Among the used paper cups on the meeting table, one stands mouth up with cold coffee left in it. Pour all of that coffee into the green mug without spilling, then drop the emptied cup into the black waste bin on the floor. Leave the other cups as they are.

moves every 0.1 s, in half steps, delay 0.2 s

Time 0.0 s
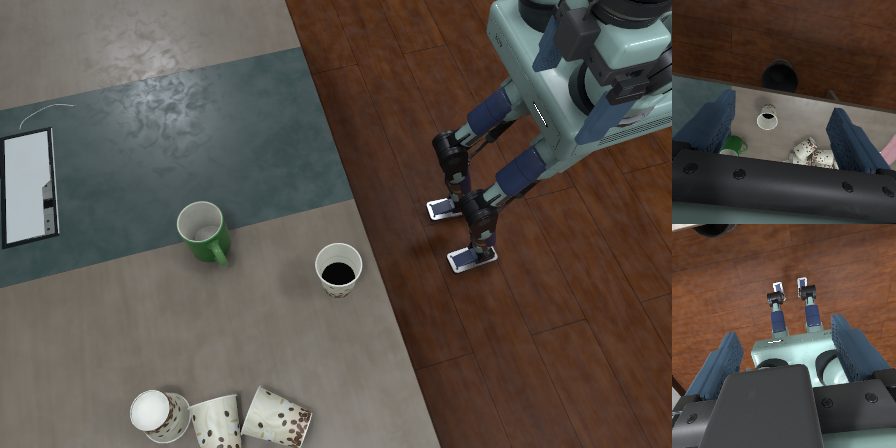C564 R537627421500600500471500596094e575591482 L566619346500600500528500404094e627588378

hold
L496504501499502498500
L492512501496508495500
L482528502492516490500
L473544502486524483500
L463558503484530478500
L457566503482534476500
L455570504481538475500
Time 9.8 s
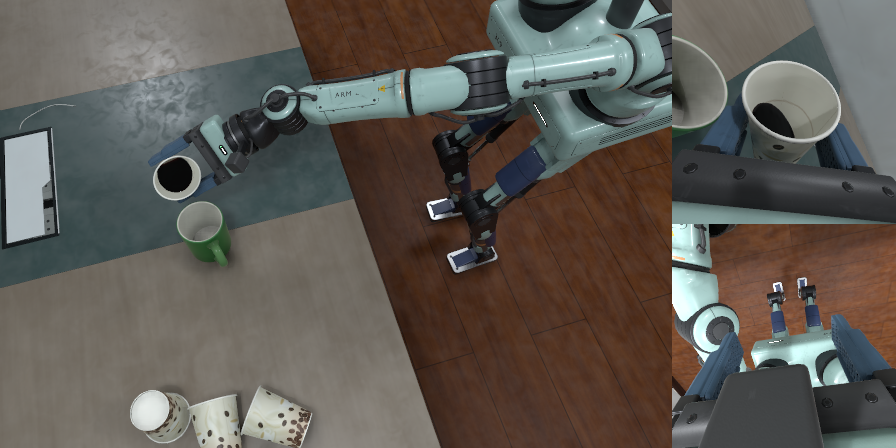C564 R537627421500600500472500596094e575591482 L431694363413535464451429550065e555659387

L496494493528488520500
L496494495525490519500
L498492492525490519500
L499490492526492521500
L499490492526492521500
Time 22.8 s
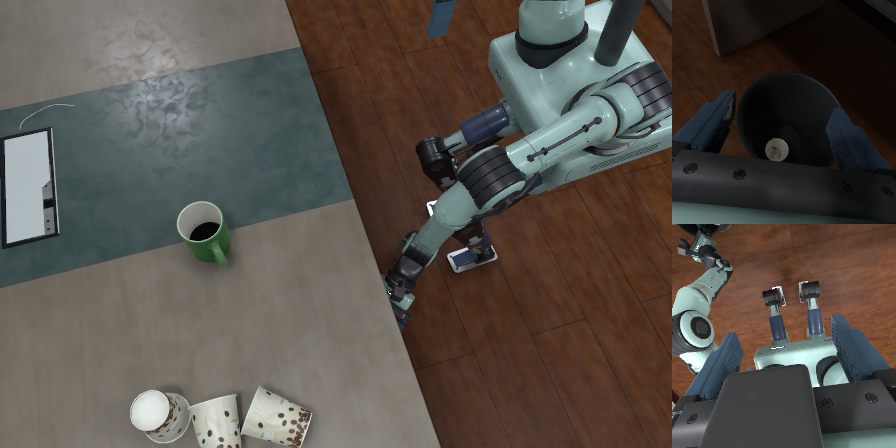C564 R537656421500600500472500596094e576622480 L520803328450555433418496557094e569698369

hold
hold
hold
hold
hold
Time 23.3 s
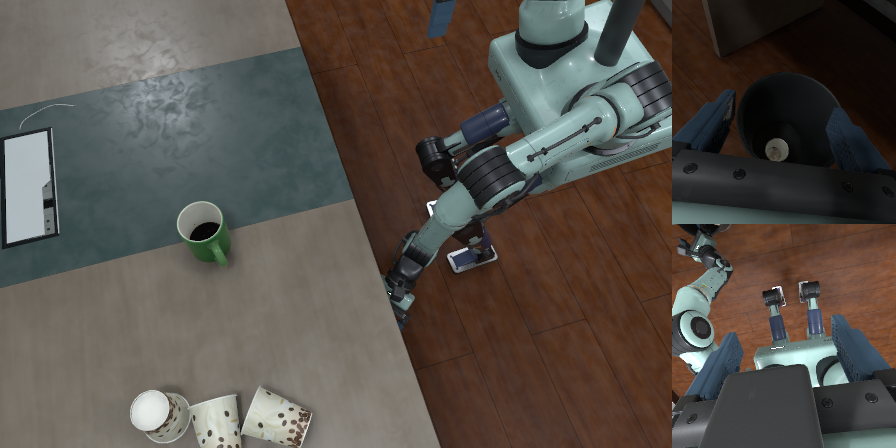C564 R537656421500600500472500596094e576622480 L520803328450555433418496557094e569698369

hold
hold
hold
hold
hold
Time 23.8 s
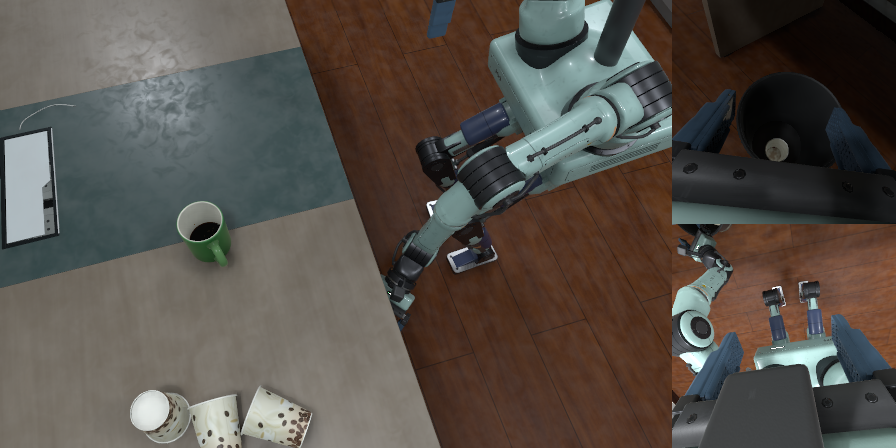C564 R537656421500600500472500596094e576622480 L520803328450555433418496557094e569698369

done
